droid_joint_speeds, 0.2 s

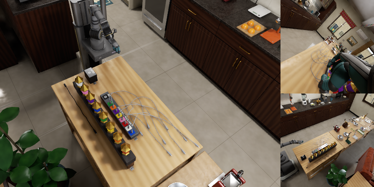R joints 54 -1 41 86 13 47 -17, 533 -58 273, 20 -1 -98, 98 0 20, 14, tips 14 20 91, 14 58 91, 6 36 62. Torso joints 415. Base. Camera 1633 -697 1444, -46 38 -80, 58 81 5

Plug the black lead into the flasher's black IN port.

[0.00, 0.01, 0.00, 0.00, -0.01, 0.00, 0.01, 0.82, 0.000, 0.000, 0.000, 0.000, 0.000, 0.000, 0.000, 0.000, 0.000, 0.000, 0.009, -0.108, 0.00]
